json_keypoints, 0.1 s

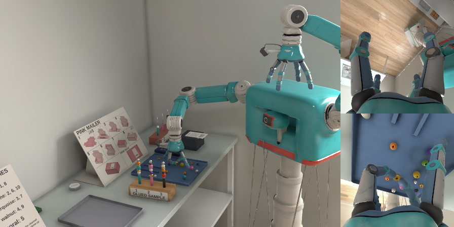R 428 -358 875, -1 0 -100, -99 -17 1, 12, tips 0 -13 111, 88 0 115, 0 13 110, -86 0 117. L 402 290 1399, 1 -1 -100, 25 -97 1, 126, tips 0 73 123, 73 0 123, 0 -73 123, -73 0 123. Base. Camera 1399 1105 1713, -52 -80 -31, -83 55 -4
{"right": {"points": [429.3, -358.1, 994.6, 444.2, -355.1, 874.5, 412.7, -360.6, 874.7], "thumb": [0.0, -12.8, 110.6], "index": [87.9, 0.0, 115.5], "middle": [0.0, 12.6, 110.5], "ring": [-86.4, 0.0, 116.5]}, "left": {"points": [401.0, 291.1, 1518.7, 420.5, 219.8, 1399.2, 383.7, 361.2, 1398.1], "thumb": [0.0, 72.7, 123.1], "index": [72.8, 0.0, 123.1], "middle": [0.0, -72.8, 123.1], "ring": [-72.8, 0.0, 123.1]}, "base": [0.0, 0.0, 0.000]}

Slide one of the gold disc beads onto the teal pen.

{"right": {"points": [415.1, -399.7, 1039.3, 428.3, -397.9, 919.2, 400.1, -400.8, 919.4], "thumb": [0.0, -11.3, 109.4], "index": [90.4, 0.0, 113.2], "middle": [0.0, 10.4, 109.3], "ring": [-90.3, 0.0, 113.5]}, "left": {"points": [400.3, 290.4, 1518.9, 419.9, 219.2, 1399.4, 383.1, 360.6, 1398.4]}}
